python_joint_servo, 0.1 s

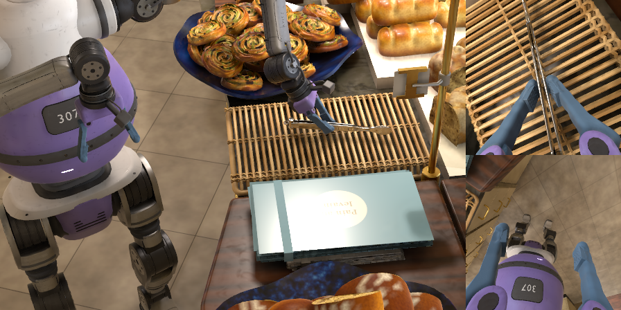R joints 101 8 -80 87 -80 102 -100, 445 17 305, 0 0 -100, 0 -100 0, 100. L joints -1 102 -45 113 33 -44 -70, 348 617 31, 35 44 -83, 79 -62 0, 11. Torso joints 316. Camera 1673 -258 1324, -69 31 -66, 46 88 -7
right.servo_j([1.756, 0.147, -1.403, 1.516, -1.395, 1.773, -1.739])
right.gripper.move(0.100)
left.servo_j([-0.021, 1.785, -0.778, 1.976, 0.584, -0.772, -1.222])
left.gripper.move(0.011)
torso.move(0.316)

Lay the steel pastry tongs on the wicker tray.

left.servo_j([-0.005, 1.868, -0.775, 2.018, 0.645, -0.754, -1.227])
left.gripper.move(0.000)
